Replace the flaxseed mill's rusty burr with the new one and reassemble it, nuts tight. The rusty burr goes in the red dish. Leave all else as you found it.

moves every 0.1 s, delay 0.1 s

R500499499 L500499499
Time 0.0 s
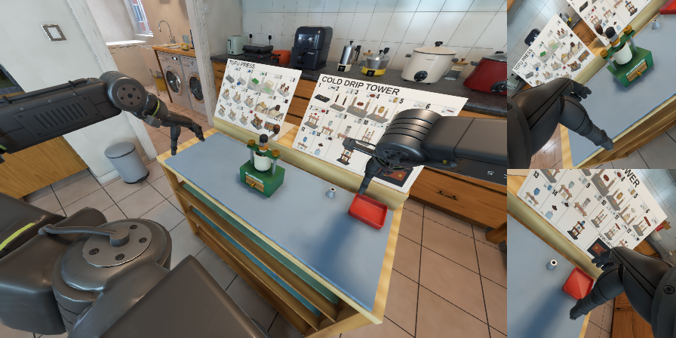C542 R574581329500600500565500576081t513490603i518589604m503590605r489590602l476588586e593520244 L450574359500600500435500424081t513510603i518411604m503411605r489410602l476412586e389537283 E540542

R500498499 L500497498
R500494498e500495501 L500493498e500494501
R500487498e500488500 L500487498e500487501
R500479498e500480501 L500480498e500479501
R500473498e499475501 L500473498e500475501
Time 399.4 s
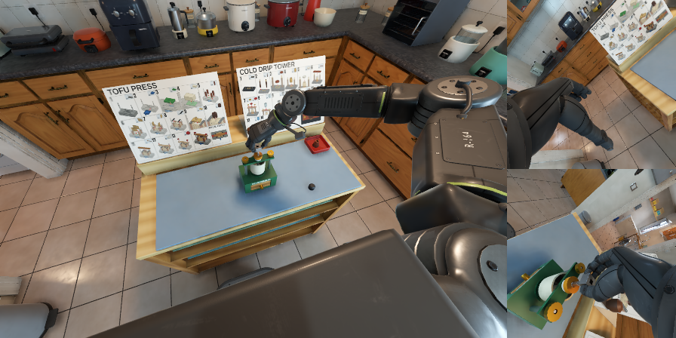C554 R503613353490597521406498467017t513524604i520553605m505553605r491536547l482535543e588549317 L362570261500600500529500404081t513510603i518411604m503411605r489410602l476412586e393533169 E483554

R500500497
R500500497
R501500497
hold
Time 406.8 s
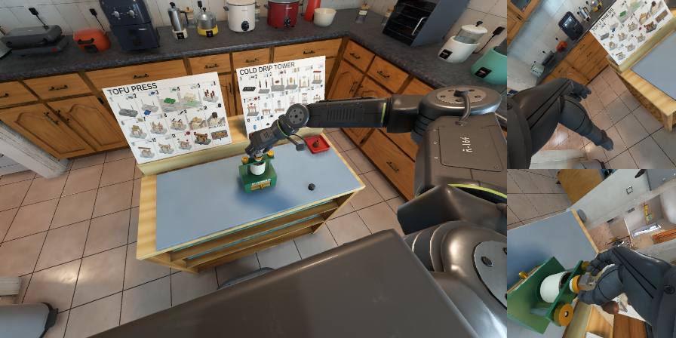C554 R504619353483595527406493467036t513515604i520563605m505564605r491534555l482532549e591552315 L362570261500600500529500404081t513510603i518411604m503411605r489410602l476412586e393533169 E483554

R513458498499501499500
R533464495497504499500
R555476491495507499500e539493466
R571487489494510499500
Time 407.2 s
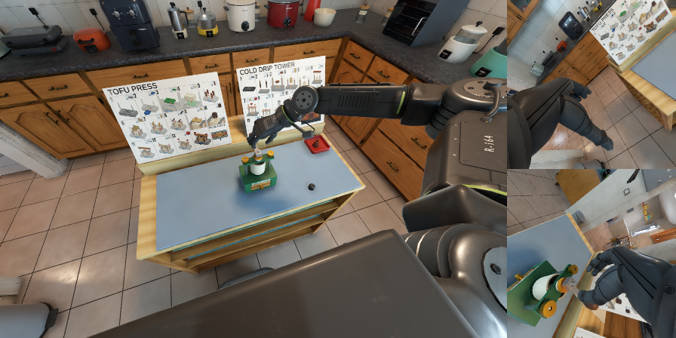C554 R507605352484595527405493469036t513515604i520563605m505564605r491534555l482532550e596547311 L363570261500600500529500404081t513510603i518411604m503411605r489410602l476412586e394533169 E483554

R579495488493511498500
R582501487492512498500
R581509487492512497500
R578519488491514497500
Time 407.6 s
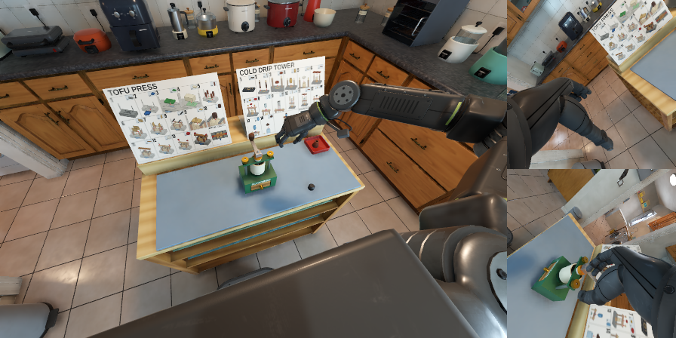C554 R531603349488597522402493481036t513515604i520563605m505564605r491534555l482532550e611549296 L362570261500600500529500404081t513510603i518411604m503411605r489410602l476412586e393533169 E483554

R571533489491515497500
R561548491491515497500
R546563493491515497500
R530573495491514496500
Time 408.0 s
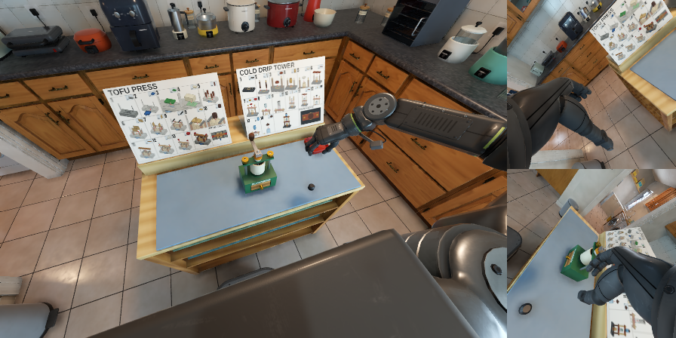C554 R555612345493599514400494498036t513515604i520563605m505564605r491534555l482532550e619552282 L362570261500600500529500404081t513510603i518411604m503411605r489410602l476412586e393533169 E483554

R516579497492513496500
R507581499493512497500
R503575500495511497500
R501563499496509498500
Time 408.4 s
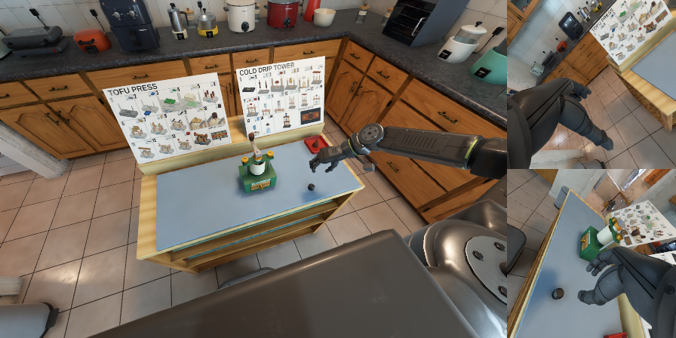C554 R563637344498600504401497513036t513515604i520563605m505564605r491534555l482532550e616555286 L362570261500600500529500404081t513510603i518411604m503411605r489410602l476412586e393533169 E483554

R500544499498506498500
R500524498
hold
R500502499
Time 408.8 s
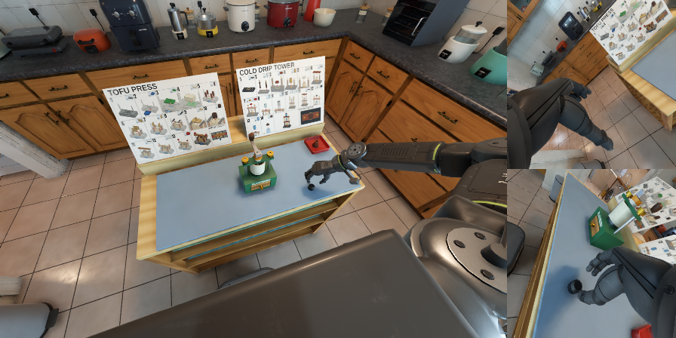C554 R564654343500600499402500521036t513515604i520563605m505564605r491534555l482532550e612561293 L362570261500600500529500404081t513510603i518411604m503411605r489410602l476412586e393533169 E483554

hold
hold
hold
hold
hold
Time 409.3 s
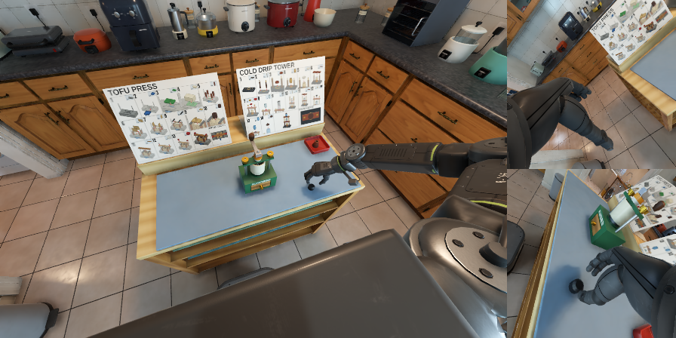C554 R563655343500600500402500522036t513515604i520563605m505564605r491534555l482532550e612561293 L362570261500600500529500404081t513510603i518411604m503411605r489410602l476412586e393533169 E483554

R499499499
hold
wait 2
R500510500
R499521500
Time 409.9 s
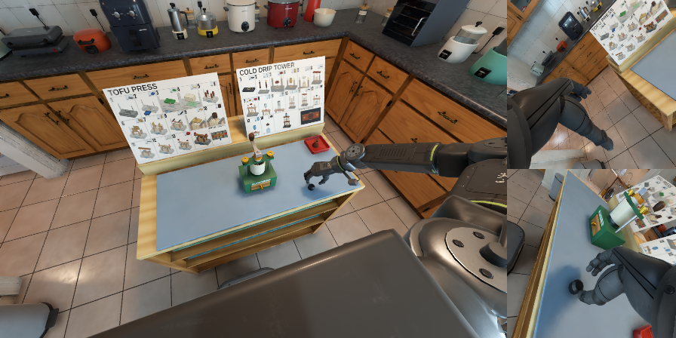C554 R563655343500600500402500522036t513515604i520563605m505564605r491534555l482532550e612561293 L362570261500600500529500404081t513510603i518411604m503411605r489410602l476412586e393533169 E483554

R499529499
R500529499
R501520499
R501510499
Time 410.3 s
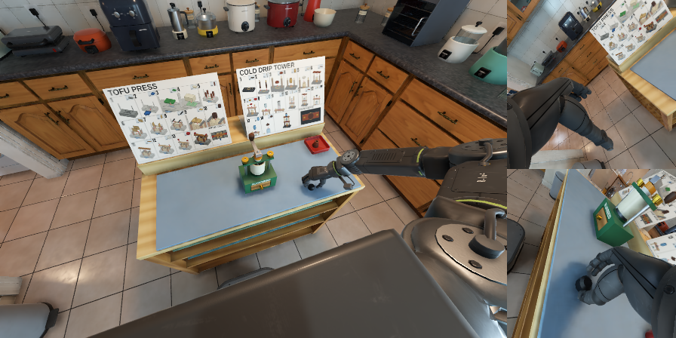C554 R563664344500600500402500522036t513515604i520563605m505564605r491534555l482532550e609565296 L362570261500600500529500404081t513510603i518411604m503411605r489410602l476412586e393533169 E483554

hold
hold
hold
hold
Rt500505500i500495500m500495500
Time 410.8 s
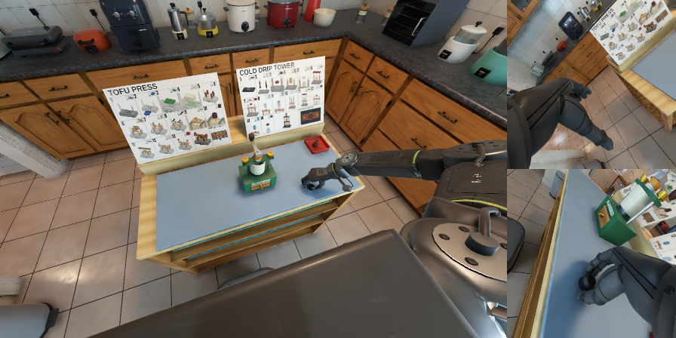C554 R563666344500600500402500522036t513515604i520563605m505564605r491534555l482532550e608567297 L362570261500600500529500404081t513510603i518411604m503411605r489410602l476412586e393533169 E483554

hold
Rt500505500m500495500
Rt500504500i500495500m500495500
Rt500504500m500495500
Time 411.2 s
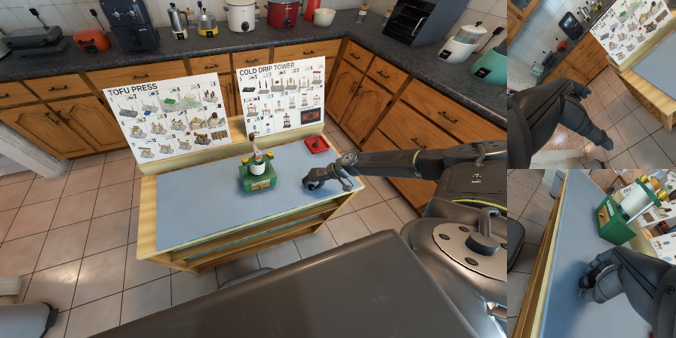C554 R563666344500600500402500522026t513519605i520558605m505559605r491534555l482532550e608567297 L362570261500600500529500404081t513510603i518411604m503411605r489410602l476412586e393533169 E483554

Rt500504500i500495500m500494500
Rt500501500i499500500m500499500
Rt500507498i499498499m500497498r500500499
Rt501513496i499495498m500495497r500500497l501501498
Rt501516496i499493498m500493497
R500493499
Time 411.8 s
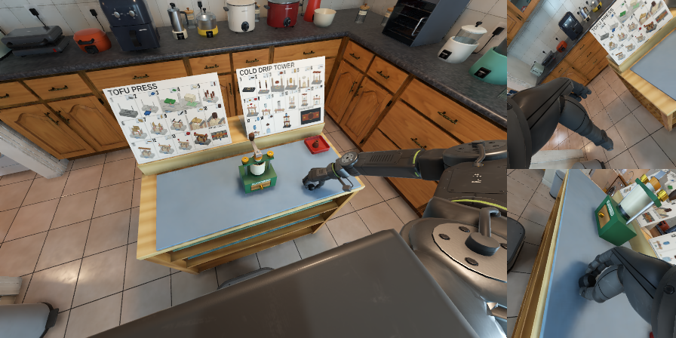C554 R563666344500600500402500522022t513522604i520556605m505556605r491534554l482533549e608567297 L362570261500600500529500404081t513510603i518411604m503411605r489410602l476412586e393533169 E483554

R500482499500498500500i499492498m500492497r500500498l500500498
R500464499500493500500r500500498
R500445499500485500500r500500498l500500498
R500430500500478500500
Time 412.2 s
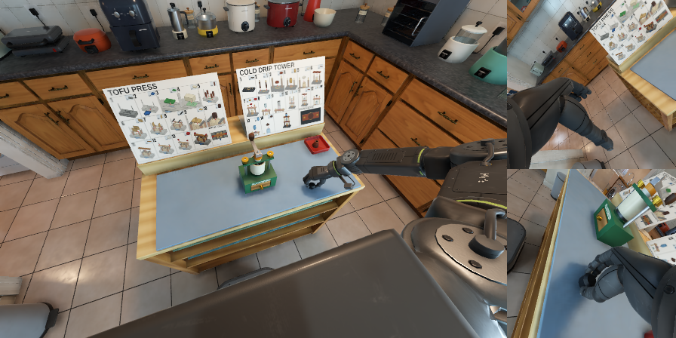C554 R563661343500600500402500519021t512522604i520555605m506556605r491534552l482533547e609564295 L362570261500600500529500404081t513510603i518411604m503411605r489410602l476412586e393533169 E483554

R500421500500474500500r500500498l500501498
R497417500499472500500
R492415501499470500500
R481418503499467500500r500501498l500501498
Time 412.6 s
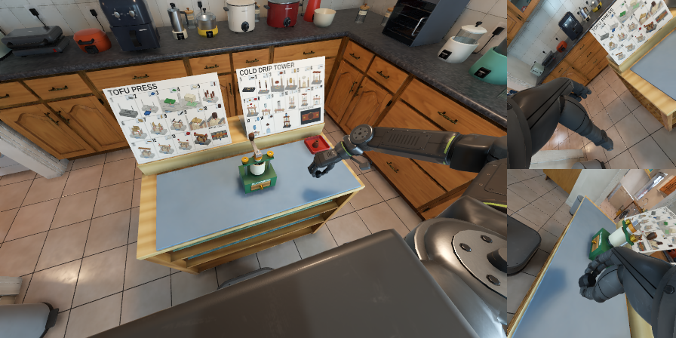C554 R562636344500600501400500493020t512522604i520555605m506556605r492534550l482534545e614557290 L362570261500600500529500404081t513510603i518411604m503411605r489410602l476412586e393533169 E483554

R466425505499463500500
R449439508499462500500e469488545
R434455510499462500500e453483556 Le500501500
R423471512499465500500t502515496m499493498r500501499e440476560
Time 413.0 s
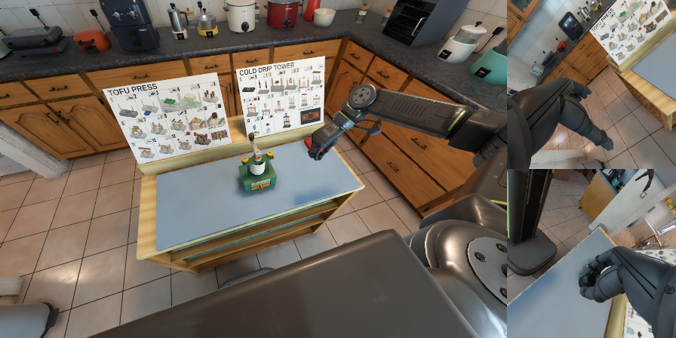C554 R553611345500600501411500455020t512522604i520555605m506555605r492535548l482535543e610553297 L362570261500600500529500404081t513510603i518411604m503411605r489410602l476412586e393533169 E483554

R418484513499467500500e427471559
R417492512500470500500e417469553 Le501497500
R417497512500471500500e405467545
R425504510501473500500e401469534
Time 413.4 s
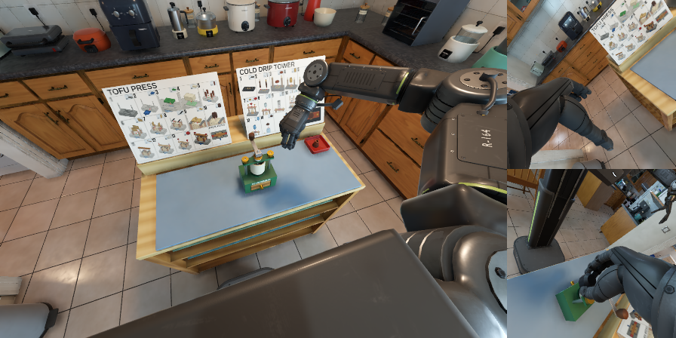C554 R527604350500600499435499424020t512522604i520555605m505555605r492536547l482535543e588543316 L362570261500600500529500404081t513510603i518411604m503411605r489410602l476412586e393533169 E483554

R440515508501475501500e404475522
R461522506501480501500e426487510
R481522503e456501506
R495517501501494501500
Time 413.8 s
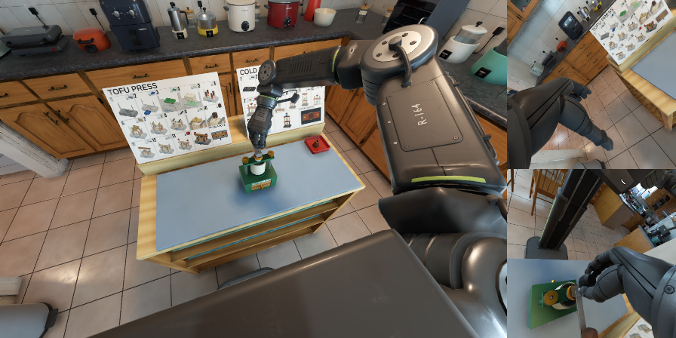C554 R506608353500600499461499408020t513522604i520555605m505555605r492536547l482535543e557535326 L363570261500600500529500404081t513510603i518411604m503411605r489410602l476412586e394532168 E483554

hold
hold
R501500499501500500500
hold
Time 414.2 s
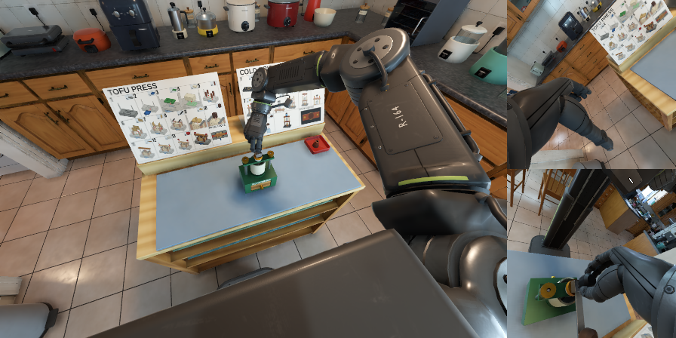C554 R504612353500600499466499406020t513522604i520555605m505555605r492536547l482535543e552537326 L363570261500600500529500404081t513510603i518411604m503411605r489410602l476412586e394532168 E483554

hold
R502502499
R503503499
R503505498e503507501
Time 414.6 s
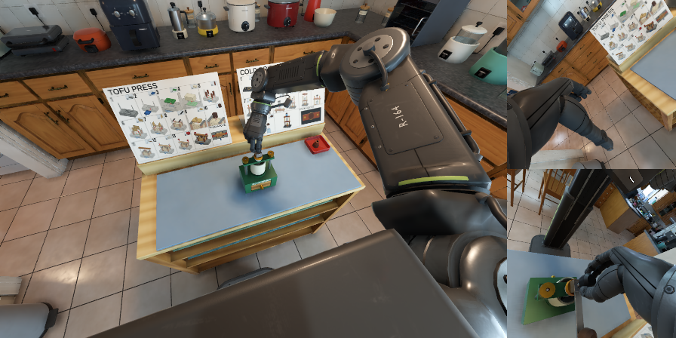C554 R504612353500600500466500406020t513522604i520555605m505555605r492536547l482535543e553537327 L363570261500600500529500404081t513510603i518411604m503411605r489410602l476412586e394532168 E483554

R502505499e503509501
R501506499e503510501
R501505499e501509502
R501505499
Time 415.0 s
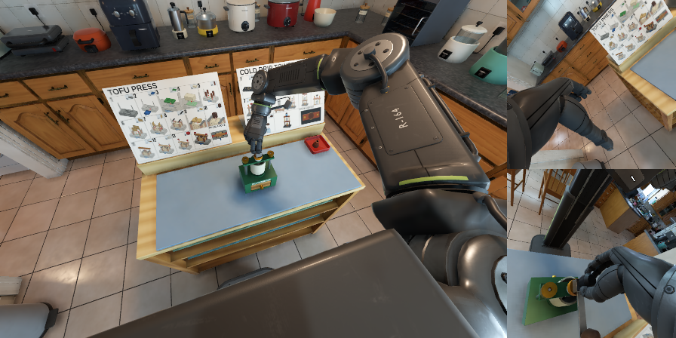C554 R504614353500600500466500406020t513522604i520555605m505555605r492536547l482535543e553539327 L363570261500600500529500404081t513510603i518411604m503411605r489410602l476412586e394532169 E483554

hold
hold
hold
hold
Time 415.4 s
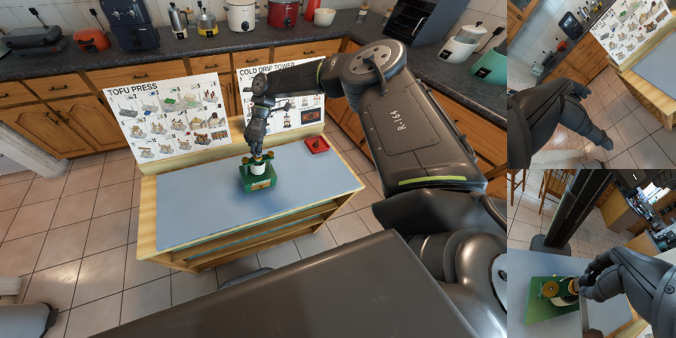C554 R504615353500600500466500406020t513522604i520555605m505555605r492536547l482535543e554541327 L363570261500600500529500404081t513510603i518411604m503411605r489410602l476412586e394532168 E483554

hold
R500501499500501500500
R500503499500503500500e502505500
R500503499500507500500e509510500
R500501499500514500500
R501501499500531500500e535514497
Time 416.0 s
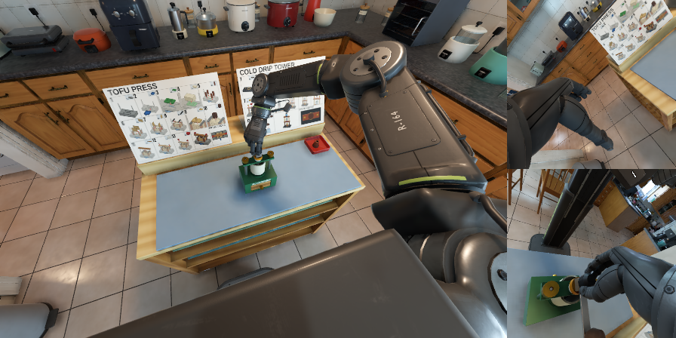C554 R504616353500600500463500407020t513522605i520555605m505554605r492536547l482535543e555542327 L362570261500600500529500404081t513510603i518411604m503411605r489410602l476412586e394532168 E483554

R501501498500549500500t500515495m500495498e555517491
R501501499500563500500
R501501499500569501500e563505480
R501501499501570501500
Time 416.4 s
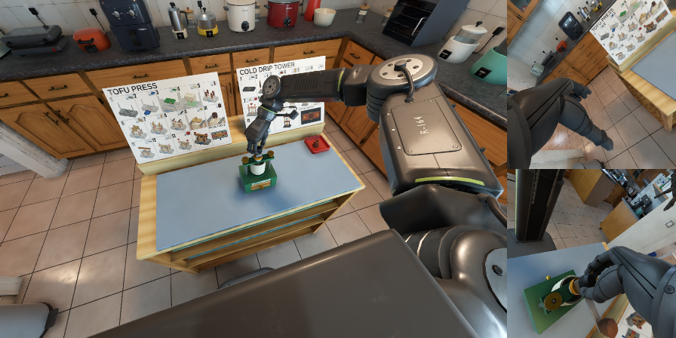C554 R504616353502600500426501433020t511522604i520554605m505554605r492536547l482535543e569545325 L362570261500600500529500404081t513510603i518411604m503411605r489410602l476412586e394532169 E483554

R501501500501568501500e540486481
R500500499501557502500
R500500499500545503500t504514496
R500500499500535502500
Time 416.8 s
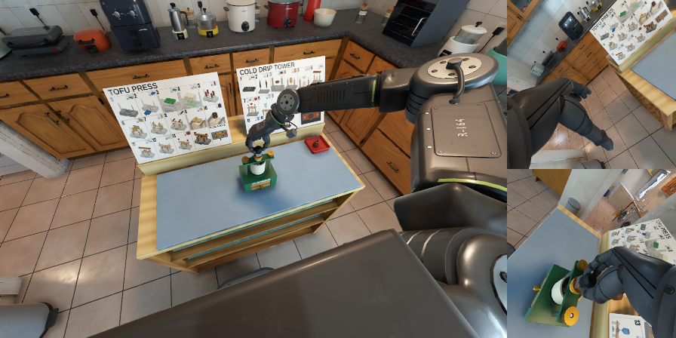C554 R504616354502600500400502504020t510522604i520554605m505555605r492536547l482535543e583541320 L362570261500600500529500404081t513510603i518411604m503411605r489410602l476412586e393532169 E483554

R500501499500531501500e478456499
R501501498500530500500e483467499
R500501497499534500500e502500499
R500501498500539500500e517531500
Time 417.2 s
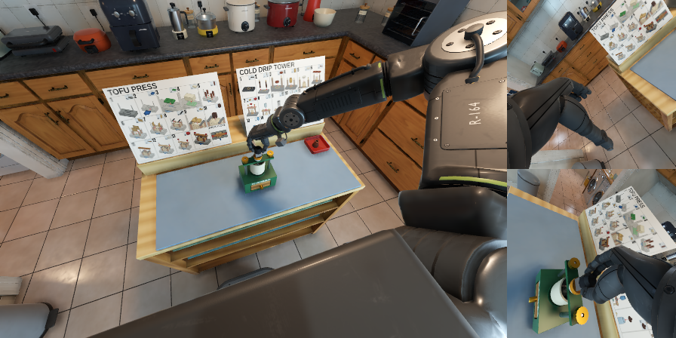C554 R503616354501600500409501542020t511522604i520554605m505555605r492536547l482535543e579529318 L362570261500600500529500404081t513510603i518411604m503411605r489410602l476412586e393532169 E483554

R501500499501546501500t506515497e518546502
R502500500502555501500
R501500500502563501500t508514497m500493498
R500501499501568500500e462512518
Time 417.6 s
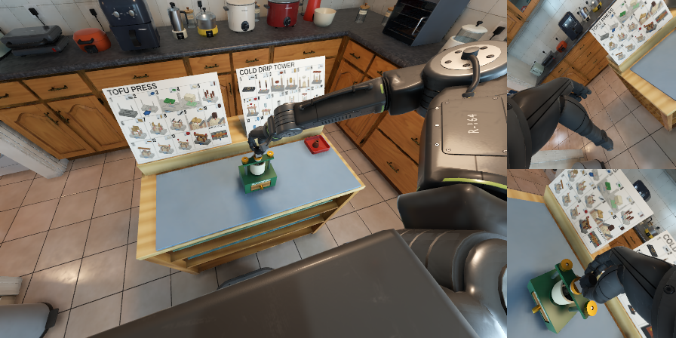C554 R503616353501600499440502580020t510523604i520555605m505556605r492536547l482535543e583539318 L362570261500600500529500404081t513510603i518411604m503411605r489410602l476412586e393532168 E483554

R499501499501570500500e445493520
R500501498501570500500e430474517
R500501498501571499500e420464511
R500501498501571498500e416462503
